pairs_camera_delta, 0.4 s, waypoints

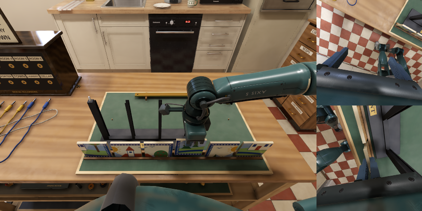R 99 117 506, 0 70 71, 0 -71 70, 7. L -420 56 238, 0 71 71, 98 -14 14, 110. Base. Head -11 45. Camera 1342, 0 -71 -71

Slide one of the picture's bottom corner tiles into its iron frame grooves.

R: position x=-9 y=-108 z=-103 rotation rx=+0.2 ry=+0.3 rz=-0.2 grip=-7 | L: position x=+0 y=+0 z=+0 | base forward=+0 left=+0 turn_left=+0.0 | head pan=+0.1 tilt=+0.0
